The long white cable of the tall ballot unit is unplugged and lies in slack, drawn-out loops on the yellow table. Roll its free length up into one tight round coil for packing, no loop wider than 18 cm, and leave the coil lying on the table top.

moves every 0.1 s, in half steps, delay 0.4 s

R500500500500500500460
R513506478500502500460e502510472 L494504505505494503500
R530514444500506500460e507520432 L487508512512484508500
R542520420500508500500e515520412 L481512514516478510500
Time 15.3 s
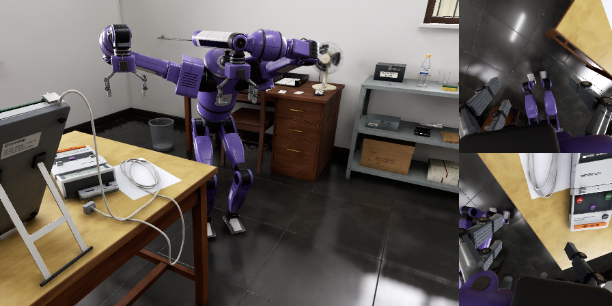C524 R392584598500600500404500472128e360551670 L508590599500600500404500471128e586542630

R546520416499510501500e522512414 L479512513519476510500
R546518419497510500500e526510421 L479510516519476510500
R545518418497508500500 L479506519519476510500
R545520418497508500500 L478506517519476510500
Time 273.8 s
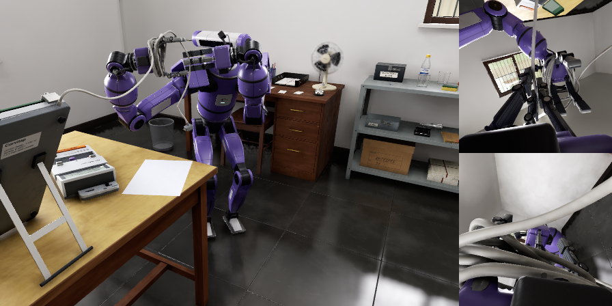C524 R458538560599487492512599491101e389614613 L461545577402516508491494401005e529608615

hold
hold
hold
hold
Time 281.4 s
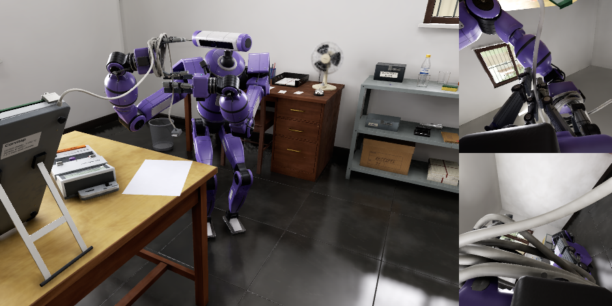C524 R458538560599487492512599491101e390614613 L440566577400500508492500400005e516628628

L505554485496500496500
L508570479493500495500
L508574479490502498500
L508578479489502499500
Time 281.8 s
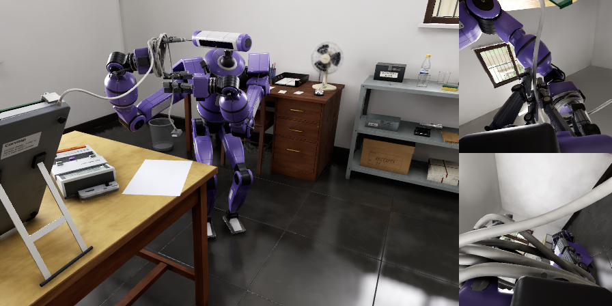C524 R458538560599487492512599491101e390614613 L440567577400500508492500400005e516628628

L510578481489502499500
L510578481489500496500
L508576479489500496500
L507572481489502496500
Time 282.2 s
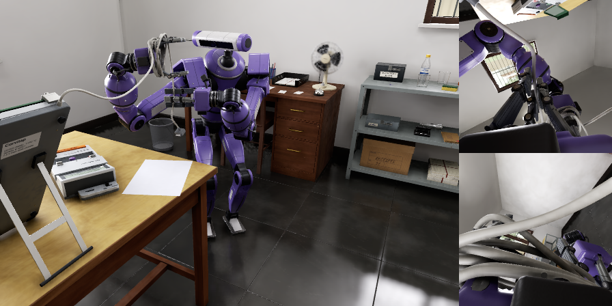C524 R458538560599487492512599490101e390614613 L441582572400503509491494401005e518633630

L507568483490500495500
L506550489495500494500
L504536496
hold
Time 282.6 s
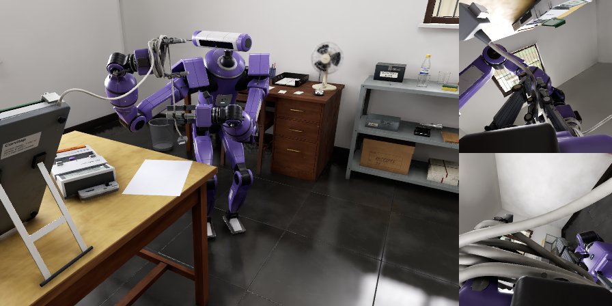C524 R458539560599487492513599490099e390615614 L443597568401504510490485402004e521638633

hold
hold
hold
hold
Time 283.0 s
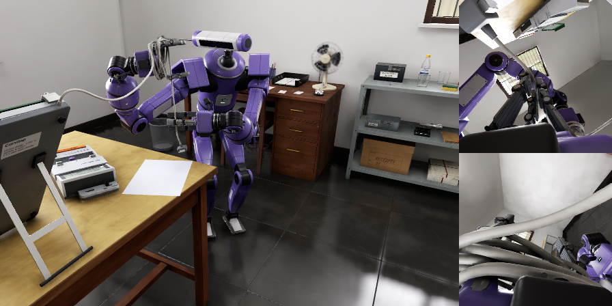C524 R458540559598484493515598488096e391618614 L444602567401506510489481403004e522638633

hold
hold
L500506500504498499500
L496492504508498501534
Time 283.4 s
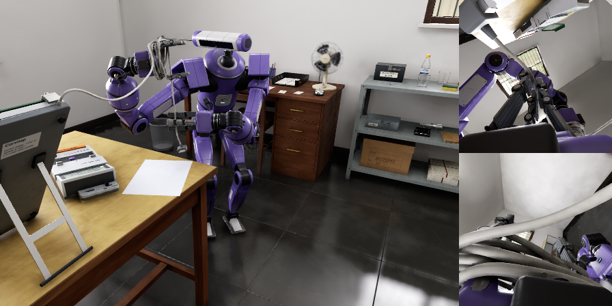C524 R458540559598483493516598488096e392618614 L444602567401506510489481403004e522638633

L492484509508500503500
L491480514507500505500
L492484512505500503500
L492488509
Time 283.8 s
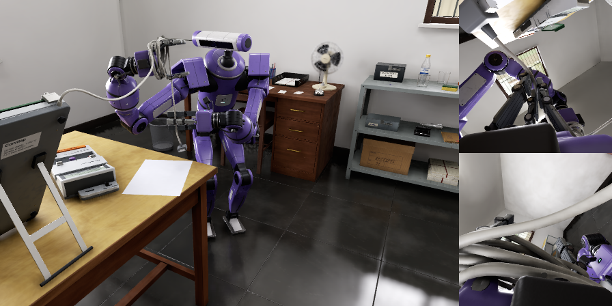C524 R458539559598483493516598488097e392618614 L443601567401506509490482402004e522638633

L493494507503500503500
hold
hold
L501498501
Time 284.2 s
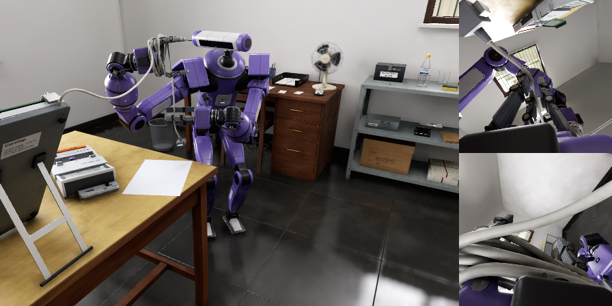C524 R458538560599486492513599490099e390615613 L442598569401504510490486401018e520639634

hold
hold
hold
hold
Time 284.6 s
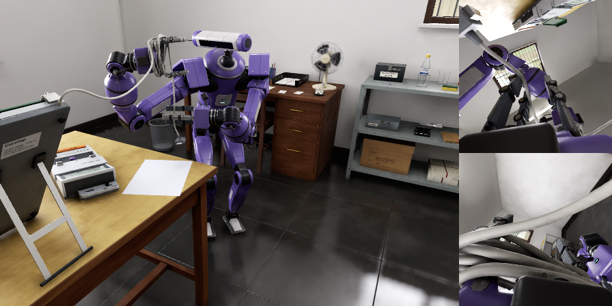C524 R458538560599487492512599491099e390614613 L441597570400502510490487401039e520639634

hold
hold
hold
hold
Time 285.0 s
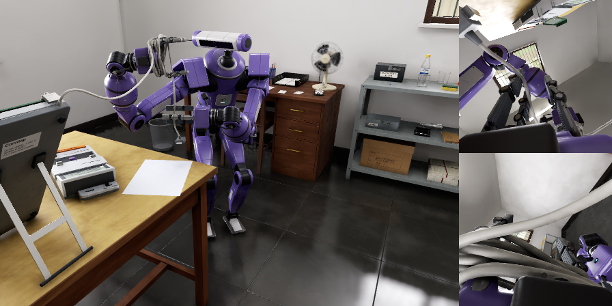C524 R458538560599487492512599491099e390614613 L441597570400502510490487401039e520639634

hold
hold
hold
L500498506484500500525
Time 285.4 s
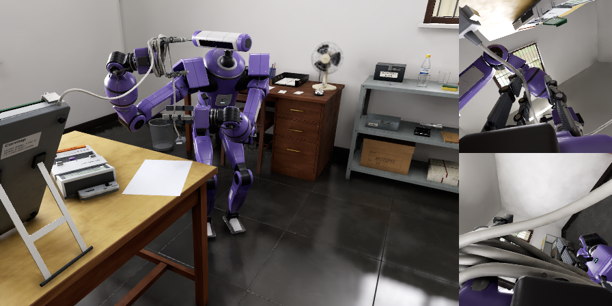C524 R458538560599487492512599491099e390614613 L441597570400502510490487401039e520639634

L501498513469502504500
L502502517463502503500
L502506517463500503500
L503510516466500504500
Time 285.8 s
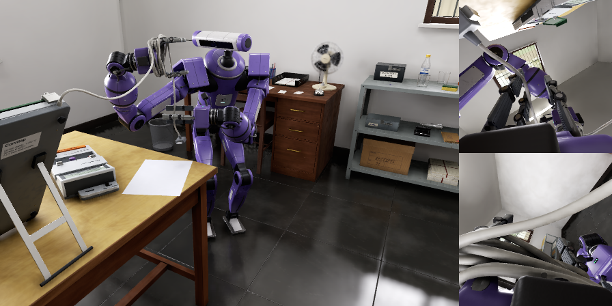C524 R458538560599487492512599491099e390614613 L441597570400503510490486402039e520639634

L503518513470502502500
L502522509479502503500
L500524506487502501500
L500520503
